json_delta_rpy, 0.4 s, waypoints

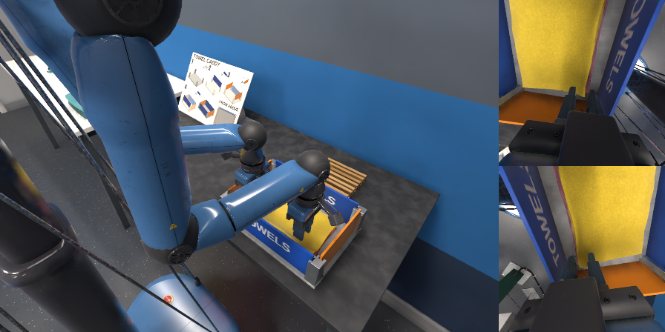R 369 -292 895, 0 -1 -100, 100 2 0, 24. L 366 -113 896, 1 0 -100, -100 -1 -1, 24. Base. Camera -52 -515 1502, 55 54 -64, 70 -72 -1

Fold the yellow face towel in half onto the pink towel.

{"right": {"position": {"x": 15.7, "y": 0.9, "z": 83.8}, "rotation": {"roll": -0.1, "pitch": -6.8, "yaw": 0.0}, "grip": 0.68}, "left": {"position": {"x": 16.2, "y": 0.7, "z": 83.4}, "rotation": {"roll": 0.1, "pitch": -6.5, "yaw": 0.0}, "grip": 0.74}, "base": {"forward": 0.0, "left": -0.1, "turn_left": 0.0}}
